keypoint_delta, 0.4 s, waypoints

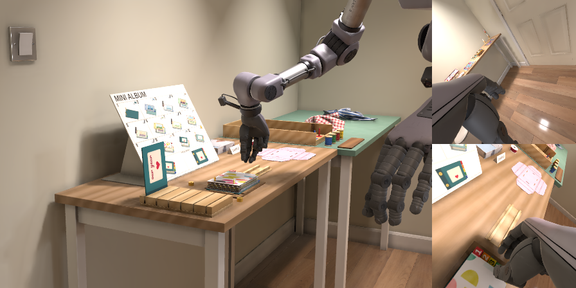R 94 363 1671, -16 93 -32, 41 36 84, 20, tips 15 29 125, 22 65 125, 5 65 125, -11 40 66, -27 38 59. L 241 200 665, 0 100 0, 88 0 48, 96, tips 15 12 123, 26 -105 124, 5 -106 125, -16 -106 122, -40 -102 103. Base. Camera 439, 0 19 98, 100 -1 0

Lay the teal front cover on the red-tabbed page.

R492477484515519529526507550t500495500i501504500m500504500r500500500l500500500 L500500500 B500500500
